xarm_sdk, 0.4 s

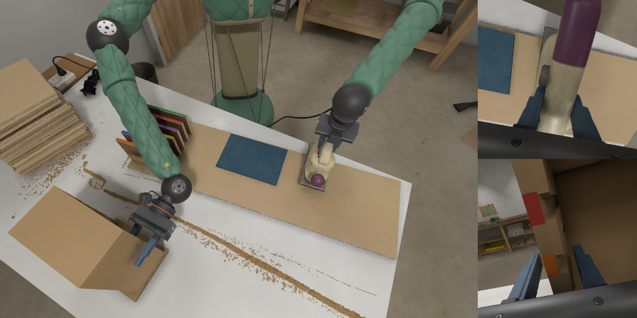R 1192 -364 1014, 85 -52 0, -52 -85 0, 44. L 899 225 989, 0 0 -100, 42 91 0, 34. Base. Camera 1306 -77 1669, -49 1 -87, 8 100 -3
right.set_servo_cartesian([1192.4, -364.3, 1014.3, 130.4, -89.7, 18.0])
right.set_gripper_position(341)
left.set_servo_cartesian([898.7, 225.0, 988.8, -180.0, 0.0, 154.9])
left.set_gripper_position(265)
base.move(0.0, 0.0, 0.0)

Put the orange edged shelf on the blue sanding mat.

right.set_servo_cartesian([1144.2, -335.7, 1015.3, 121.8, -89.6, 26.7])
right.set_gripper_position(417)
left.set_servo_cartesian([898.3, 225.5, 994.1, -180.1, -0.2, 154.7])
left.set_gripper_position(189)
